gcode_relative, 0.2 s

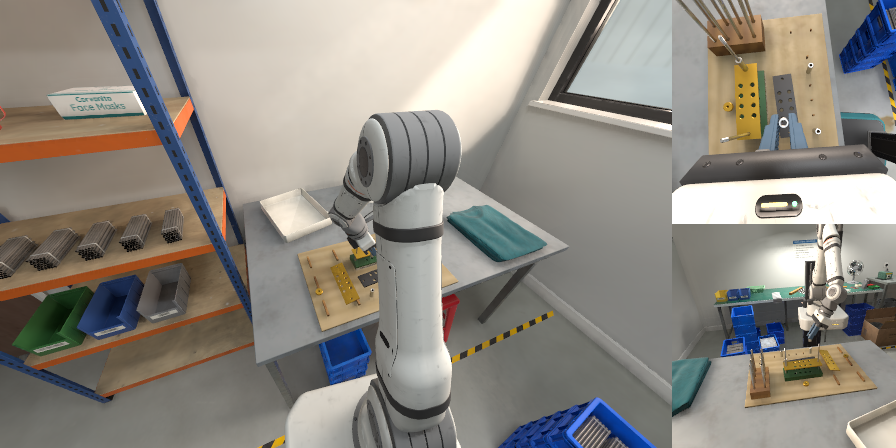R 507 -111 989, 7 -50 -87, -99 -13 0, 13. Base. Camera 7 132 1559, 75 -17 -64, -22 -98 0

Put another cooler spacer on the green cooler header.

G91 G1 X34.9 Y12.0 Z24.8 A0.0 B0.0 C0.0 S6.9
